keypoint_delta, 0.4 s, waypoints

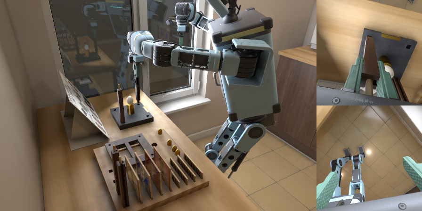R 139 411 1501, 0 100 0, 11 0 99, 110. L -131 526 1303, -1 100 -1, 43 0 -91, 21. Base. Camera 757, -1 49 87, 100 1 0

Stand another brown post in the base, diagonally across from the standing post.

R500500500 L500510500491501520509501481
